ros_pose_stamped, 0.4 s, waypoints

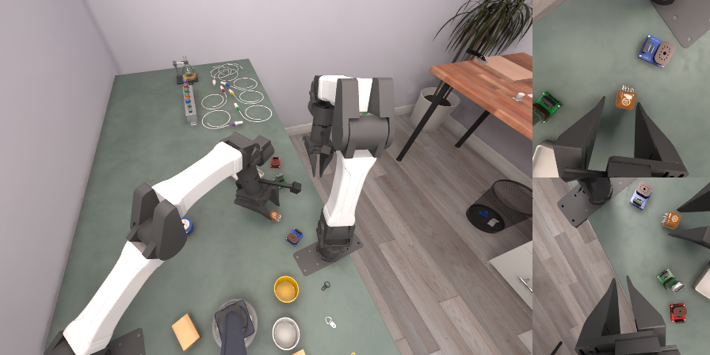R 251 -369 97, -28 18 -94, 42 91 5, 18. L 228 -208 29, -19 -17 -97, -60 80 -2, 51. Camera -91 -33 640, 57 -27 -78, -43 -90 0
right_pose: {position: {x: 0.2508, y: -0.3691, z: 0.0969}, orientation: {x: -0.207, y: -0.964, z: -0.061, w: 0.158}}
right_gripper: {position: 0.0180}
left_pose: {position: {x: 0.2285, y: -0.2084, z: 0.0288}, orientation: {x: 0.310, y: -0.942, z: 0.051, w: 0.119}}
left_gripper: {position: 0.0510}

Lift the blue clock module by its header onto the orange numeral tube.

right_pose: {position: {x: 0.2509, y: -0.3691, z: 0.0969}, orientation: {x: -0.207, y: -0.964, z: -0.060, w: 0.158}}
left_pose: {position: {x: 0.2252, y: -0.2062, z: 0.0144}, orientation: {x: 0.309, y: -0.942, z: 0.047, w: 0.119}}
left_gripper: {position: 0.0204}
